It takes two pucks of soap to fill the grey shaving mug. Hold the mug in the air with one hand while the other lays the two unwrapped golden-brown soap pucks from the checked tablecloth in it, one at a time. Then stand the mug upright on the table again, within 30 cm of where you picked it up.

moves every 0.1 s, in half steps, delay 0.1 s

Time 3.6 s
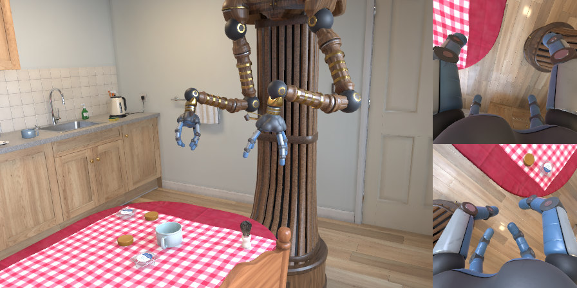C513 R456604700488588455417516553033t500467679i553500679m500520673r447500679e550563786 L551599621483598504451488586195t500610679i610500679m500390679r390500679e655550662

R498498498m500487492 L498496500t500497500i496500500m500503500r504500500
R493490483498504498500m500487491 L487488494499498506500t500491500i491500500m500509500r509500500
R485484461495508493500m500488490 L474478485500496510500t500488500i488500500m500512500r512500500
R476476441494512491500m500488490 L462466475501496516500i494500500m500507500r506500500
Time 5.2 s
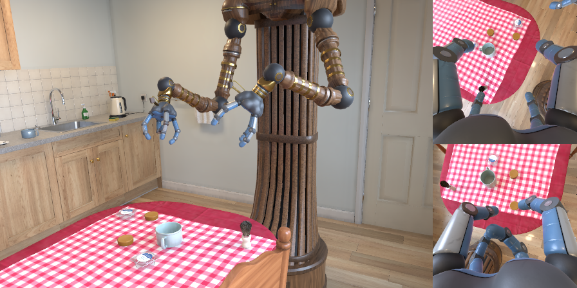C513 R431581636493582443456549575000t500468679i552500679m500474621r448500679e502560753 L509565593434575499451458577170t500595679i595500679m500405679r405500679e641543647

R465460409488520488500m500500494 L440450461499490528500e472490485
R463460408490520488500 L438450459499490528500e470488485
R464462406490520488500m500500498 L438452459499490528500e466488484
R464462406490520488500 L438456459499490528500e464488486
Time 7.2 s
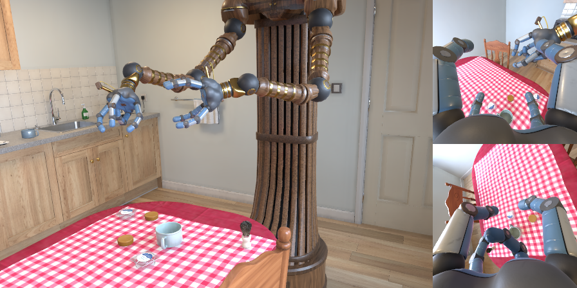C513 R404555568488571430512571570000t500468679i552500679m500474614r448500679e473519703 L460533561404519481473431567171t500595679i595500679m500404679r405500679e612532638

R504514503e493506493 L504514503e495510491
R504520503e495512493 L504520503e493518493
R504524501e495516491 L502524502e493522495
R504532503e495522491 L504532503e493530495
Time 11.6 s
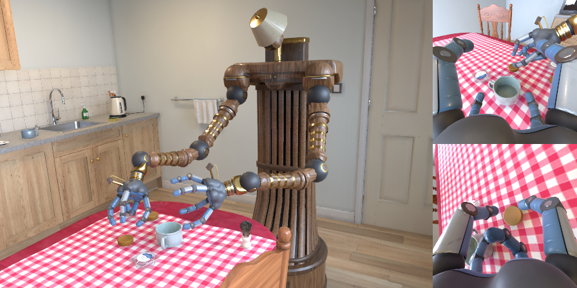C513 R404651568488571430512571570000t500468679i552500679m500474614r448500679e473613703 L461630561404519481473431567171t500595679i595500679m500404679r405500679e612626637

R502516502e497510493 L502514502e494516497
R504508503e497500493 L502506502e494506497
L502502502
R502500502
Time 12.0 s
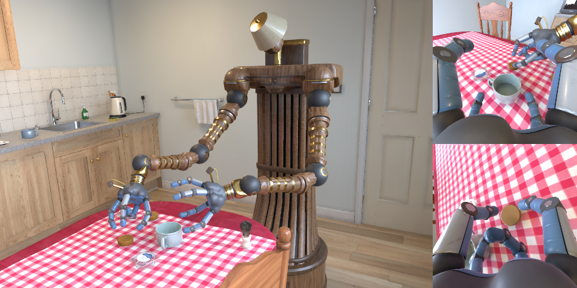C513 R404654568488571430512571570000t500468679i552500679m500474614r448500679e473618703 L460633561404519481473431567171t500595679i595500679m500404679r405500679e612631637

hold
L502500502
hold
L500500502
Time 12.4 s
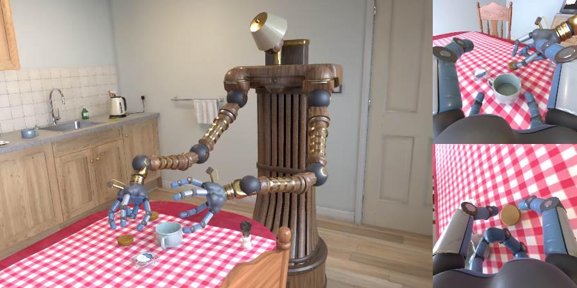C513 R404654568488571430512571570000t500468679i552500679m500474614r448500679e473618703 L460633561404519481473431567171t500595679i595500679m500404679r405500679e612631637

L491512503
L480526500
L468538498
L460544499
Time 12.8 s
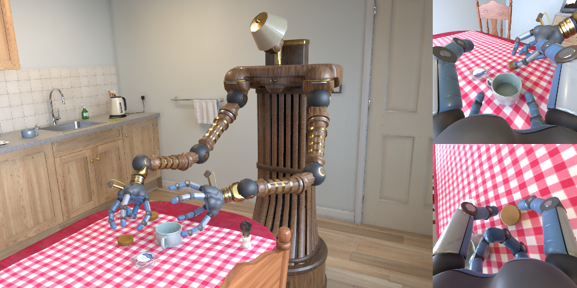C513 R404654568488571430512571570000t500468679i552500679m500474614r448500679e473618703 L457637561404519481473431567171t500595679i595500679m500404679r405500679e609630637

L460540499
L464532498
L474520497
L482512499500500500500
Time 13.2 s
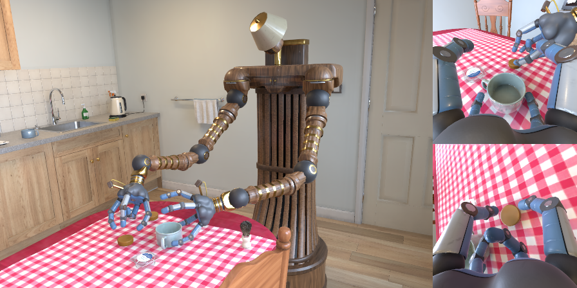C513 R404654568488571430512571570000t500468679i552500679m500474614r448500679e473618703 L448645560404519481473431567171t500595679i595500679m500404679r405500679e600627638

hold
L500500502
hold
hold
hold
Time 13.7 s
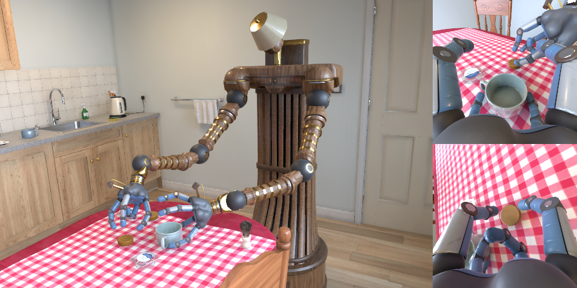C513 R404654568488571430512571570000t500468679i552500679m500474614r448500679e473618703 L446647559404519481473431567171t500595679i595500679m500404679r405500679e596626638

hold
L506496503
L506494503
L506494503
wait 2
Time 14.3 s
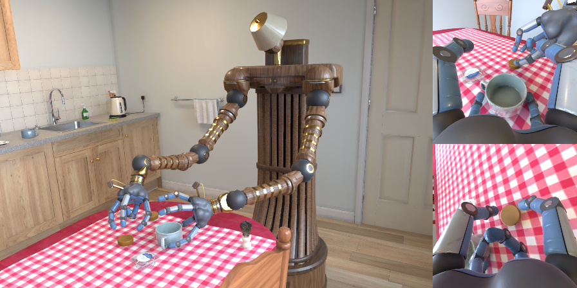C513 R404654568488571430512571570000t500468679i552500679m500474614r448500679e473618703 L447646560404519481473431567171t500595679i595500679m500404679r405500679e597626638

R501510494500502500500 Lt500497500i499500500m500502500
R498526486 Lt500492500i493500500m500508500r506500500
R499534484 Lt500488500i488500500m500512500r511500500
R498536486500500500500 Li488500500m500512500r511500500
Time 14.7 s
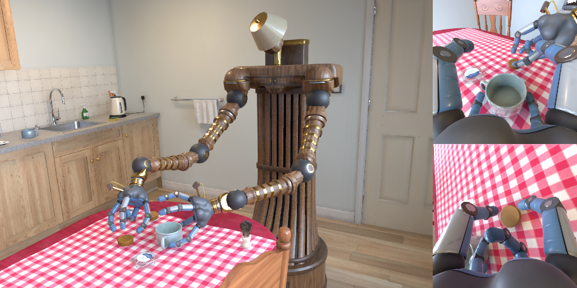C513 R404657566487571430512571570000t500468679i552500679m500474614r448500679e473616701 L447646560404519481473431567165t500592679i594500679m500407679r406500679e597626638

R499530492 Lt500494500i488500500m500512500r503500500
R501518496 Lt500496500i489500500m500510500r496500500
R504510501 Lt500496500i495500500m500499500
Lt500494500i496500500m500498500
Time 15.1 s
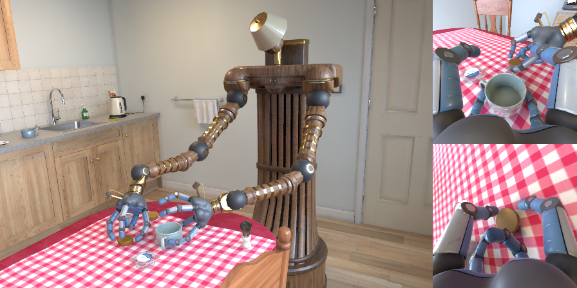C513 R403664564488571430513571570000t500468679i552500679m500474614r448500679e472613699 L447646559404519481473431567143t500582679i578500679m500420679r412501679e597626638

Lt500503500i497500500m500505500r504499500
Lt500494500i482500498m500521499r519500500
Lt500482499i467500495m500537496r536500499
Lt500472497i459500490m499545491r547499495
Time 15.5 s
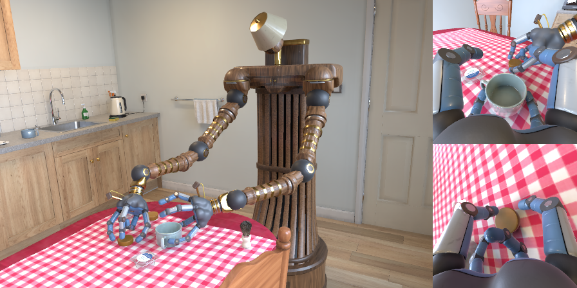C513 R403665564488571430512571570000t500468679i552500679m500474614r448500679e473613699 L447646560404519481473431567137t500579679i571500679m501423679r413501679e597626638

R504494503 Lt500481497i473500493m495538492r541496496
Lt500513501i529500504m489490501r505490499
Lm483482502r502485499
Li533500505m482482501r502485499
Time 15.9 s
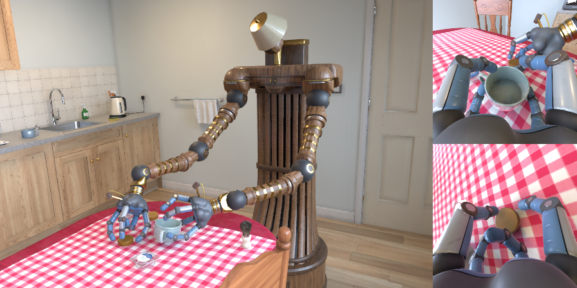C513 R403665564487571430512571570000t500468679i552500679m500474614r448500679e473613699 L447647560404519481473431567101t500558677i541500674m514437677r425512679e597626638

Lr507491499
Lt500501500m491502500r509493499
Lm491505500r510493499
Ri495500500r505500500 Lm491508500r511494499
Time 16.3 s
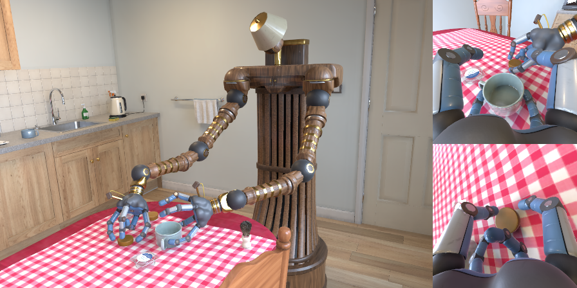C513 R403665564487571430512571570000t500468679i552500679m500474614r448500679e473613699 L447646560404519481473431567139t500574679i574500679m501416678r421500678e597626638

Ri492500501r508500501 Lm491510500r511494500
Ri492500501r508500501 Lm491512500r512493500
Ri491500500r509500500 Lm491513500r513493500
Ri491500499r509500499 Lm490515500r514493500
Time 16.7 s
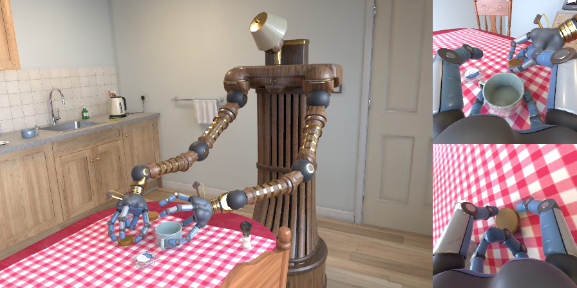C513 R403665564487571430512571570000t500468679i546500680m500474614r454500680e473613699 L447646560404519481473431567138t500574679i574500679m501417678r421501678e597626638

Lm490516500r515492500
Lm490517500r516492500
Ri495500499r505500499 Lm489518499r518492500
Ri493500499r507500499 Lm489519499r519491499
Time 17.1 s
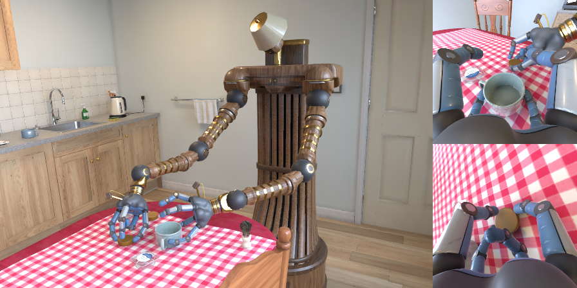C513 R403665564487571430512571570000t500468679i540500679m500474614r460500679e473613699 L447646559404519481473431567136t500574679i574500679m501419679r420501678e597626638

Ri491500498r509500498 Lm489520499r520491499
Ri490500497r510500497 Lm489521499r521490499
Ri489500496r511500496 Lm488522499r522490499
Ri488500495r512500495 Lm488523498r523489499
R504496503 Lt500503500i504500500m488521498r521489499
R504482503498498500500 L504482503500504498500t500506500i506500500m487519499r518488499
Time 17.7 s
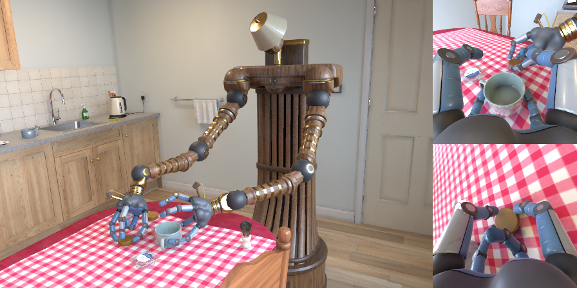C513 R403665564487571430512571570000t500468679i538500680m500474614r462500680e473613699 L447647559404519481473431567135t500574679i574500679m501420679r421502679e597626638

R503462505496494497500 L503466505501508494500t500505500
R506444513493486495500 L502450511498514487500r519487499
R510432522489478492500 L500446522497518483500e499450457
R516440535487472492500 L500450536498522479500r519487499
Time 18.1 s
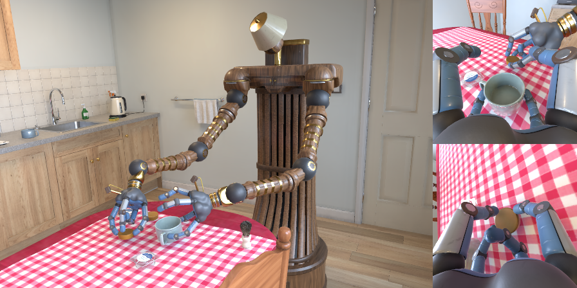C513 R404656565495568427509573568000t500468679i538500679m500474614r462500679e472614700 L446640561404525489474433570141t500579679i579500679m501419679r420502679e598623634

R520452546485468491500 L500460547498524477500
R525466553484468489500 L498468557498526477500m487521499r519486499
R525474555484468487500 L497472562498526477500m487521498
R527478554484466487500 L497474564498526477500r520486498
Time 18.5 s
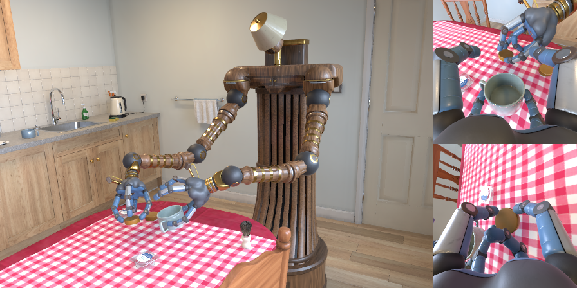C513 R410647575516560421500580561000t500468679i538500679m500474614r462500679e469618706 L446633572409541504476438575141t500580679i579500679m500419679r419501679e598613627

R527478555484466489500 L497474564498526477500
R529480556484466489500e473492518 L496476566498528477500m487522498
R529480556484466487500 L496474566498528477500
R529478556484466487500 L497476560498524479500r521486498e457444488
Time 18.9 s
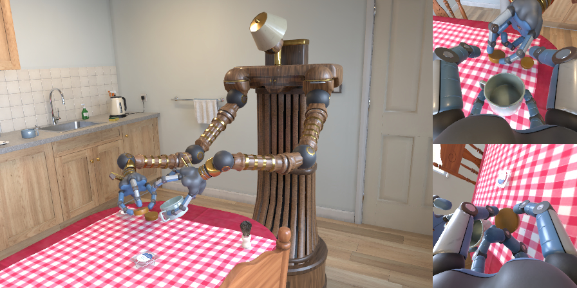C513 R416643586539549422493586550000t500468679i538500679m500474614r462500679e466620712 L445629587419556520481443580141t500580679i579500679m500419679r419501679e594604623

R529478554484466489500 L497480552497520481500m487523498e461446493
R531478552484466489500 L499484538498516486500r522486498
R534476549484466487500 L501486531500512490500r522486497
R541474542484466487500 L503490517499508494500m487523497
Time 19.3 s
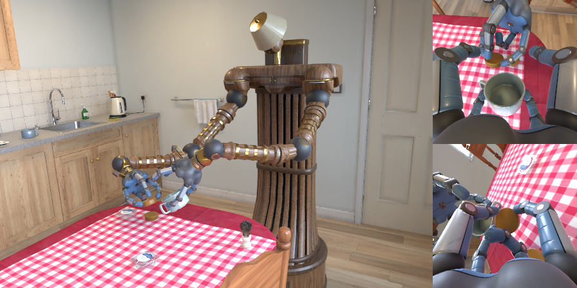C513 R423638598561535429489592537000t500468679i538500679m500474614r462500679e462619714 L444626597430565530486447583141t500580679i579500679m500419679r419501679e588595621

R551468533486466489500 Lr523486497
R558464514487472492500 Lm487524497
R562462495491478492500
R558468484493484495500
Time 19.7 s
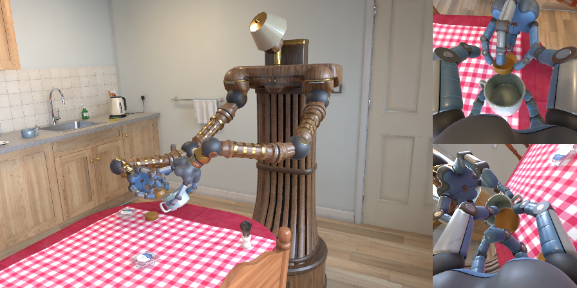C513 R434632603577524441489596524000t500468679i538500679m500474614r462500679e461616712 L444626598432567531487447584140t500580679i579500679m500419679r419501679e586593621

R546478482495490495500
R535490486498494498500 Lr524485498
R526502492 Lr524485497
R519508495500498500500 Lr525485497
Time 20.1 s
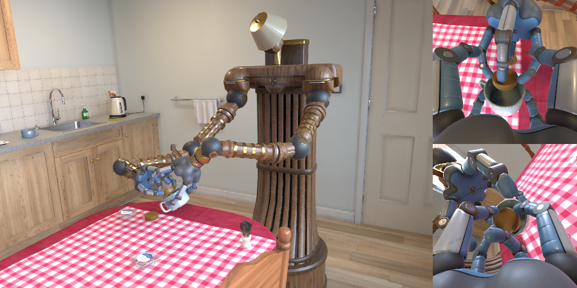C513 R442628600581521446490597521000t500468679i538500679m500474614r462500679e463614708 L444626598432566531487447584140t500580679i579500679m500419679r419501679e586593621

R513506498 Lm486524497
R508502499
Lr525485497
Lm486525498r526484497
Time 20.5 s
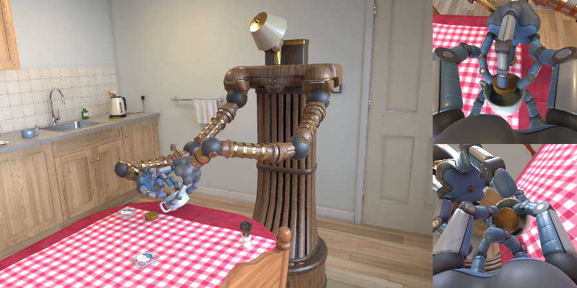C513 R444630599582520446490597521000t500468679i538500679m500474614r462500679e464615708 L444626598432566531487447584140t500580679i579500679m500419679r419501678e586593621

hold
R504496503i506500500r495500500
Ri507500499r493500499
Lm485526497r527484497
Ri508500499r492500499
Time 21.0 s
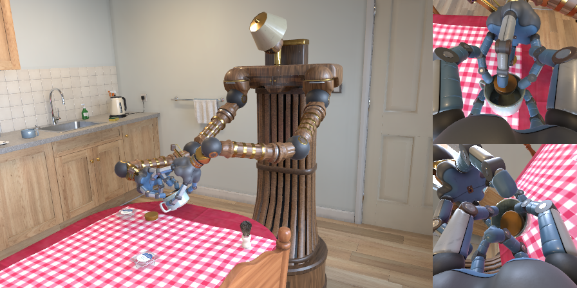C513 R444630599582520446490597521000t500468679i543500679m500474614r458500679e464615708 L444626599432566531487447584141t500580679i579500679m500419679r419500679e586593621

Ri508500500r490500500
Ri506500501r488500501
Rr485501502 Lr528484497
Rr489502502 Lm485527497
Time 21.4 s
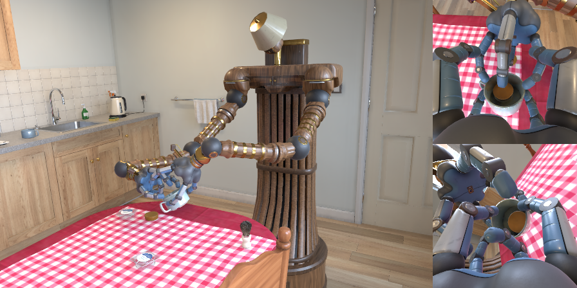C513 R444630599582520446490597521000t500468679i551500679m500474614r447500679e464615708 L444626598432566531487447584141t500580679i579500679m500419679r419500679e586593621

Rr499501501
Rr506500500 Lr528484497
Rr507499499
Rr505499499 Lm485528497r529484497
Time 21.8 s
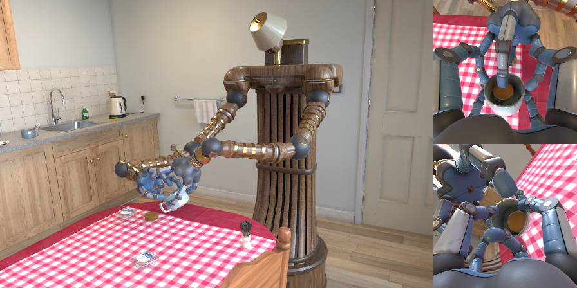C513 R444630599582520446490597521000t500467679i552500679m500474614r444501680e464615708 L444626598432566531487447584141t500580679i579500679m500419679r419500679e586593621

hold
Lr529483497
R490498508 Lr529483497
R471500517 Lm484528497
R451510526503504507500 Lm484529497
